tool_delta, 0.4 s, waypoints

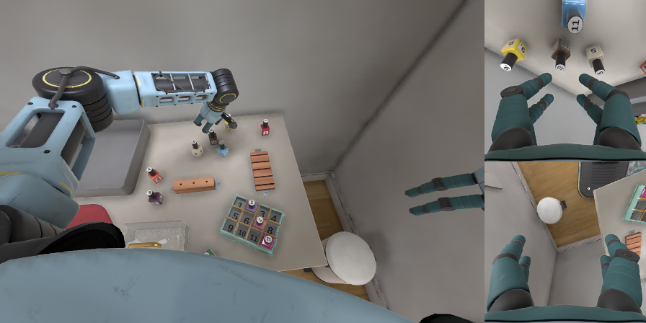R 390 352 110, 0 100 0, -97 0 23, 112, tips 19 -66 131, 19 66 131, -19 66 131, -19 -66 131. L -135 513 488, -36 89 27, -61 -1 -79, 38, tips 18 27 131, 19 -27 131, -19 -26 131, -19 27 131. Base. Camera 645, -2 85 53, 100 2 0

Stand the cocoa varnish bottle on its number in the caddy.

R500500500500500500500t500500500i500500500m500500500r500500500 L494492532495494488500t500500500i500500500m500500500r500500500 B500500500
